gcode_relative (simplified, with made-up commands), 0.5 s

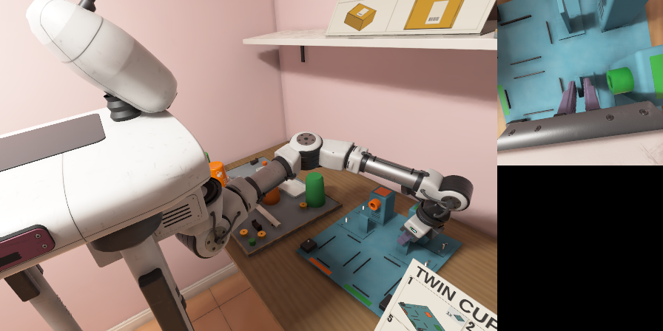R 754 -171 871, -4 41 -91, 99 10 0, 15. Base. Camera 141 -529 1508, 37 80 -48, 86 -48 -15

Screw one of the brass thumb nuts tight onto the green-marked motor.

G91 G1 X-0.3 Y1.0 Z12.8 A0.0 B0.0 C0.0 S30.5
